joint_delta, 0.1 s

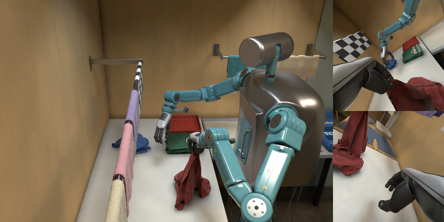R joints 42 46 -41 104 68 -67 -17, 480 -192 162, 0 0 -100, 56 83 0, 39, tips 15 20 124, 21 74 125, 4 74 125. L joints 36 46 -39 143 57 -68 11, 342 75 259, 12 -22 -97, -46 85 -25, 0, tips 15 -44 122, 20 -57 125, 5 -56 124. Torso joints 357. Base. Camera 467 1136 986, 0 -89 -45, -100 0 0

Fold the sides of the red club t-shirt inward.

R507483490502489494508499t500500500i500499500m500500500 L499512504502518503491500t503484493i499513495m500504498 B500500500
